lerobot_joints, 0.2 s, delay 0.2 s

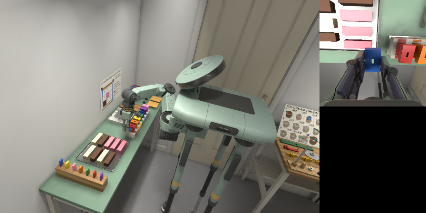R joints 77 102 -63 138 -62 98 -116, 505 -22 148, 0 0 -100, 3 -100 0, 33. Torso joints 618. Base. Camera 139 878 947, 16 -83 -53, -95 -27 14
{"j1.pos": 77.3, "j2.pos": 101.8, "j3.pos": -62.9, "j4.pos": 138.4, "j5.pos": -61.6, "j6.pos": 98.0, "j7.pos": -115.9, "grip.pos": 27, "t1.pos": 618.3, "forward.pos": 0.0, "left.pos": 0.0, "turn_left.pos": 0.0}

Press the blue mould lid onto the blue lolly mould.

{"j1.pos": 93.3, "j2.pos": 101.4, "j3.pos": -66.0, "j4.pos": 134.3, "j5.pos": -65.1, "j6.pos": 98.7, "j7.pos": -136.2, "grip.pos": 1, "t1.pos": 618.7, "forward.pos": 0.0, "left.pos": -0.1, "turn_left.pos": 0.0}
